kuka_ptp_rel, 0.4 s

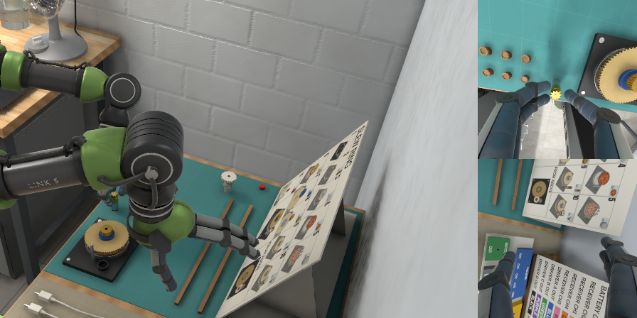R joints -17 20 88 0 -109 0, 639 -47 234, 59 19 -78, 75 23 62, 126, tips 0 -75 146, 12 74 147, -12 74 147. L joints 15 -13 96 38 -94 73, 356 226 47, 0 0 -100, 0 -100 0, 20, tips 0 19 145, 12 -18 147, -12 -18 147. Torso joints 839. Camera 736 -551 854, -11 77 -62, 97 23 11

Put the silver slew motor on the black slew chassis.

L: PTP_REL {A1 0.08, A2 0.04, A3 -0.35, A4 -0.02, A5 0.19, A6 -0.26}
L: GRIP(18.9)
L: SET_thumb({thumb_x 0.0, thumb_y -2.1, thumb_z 0.0})
L: SET_index({index_x 0.0, index_y 2.3, index_z 0.7})
L: SET_middle({middle_x 0.0, middle_y 2.7, middle_z 0.9})
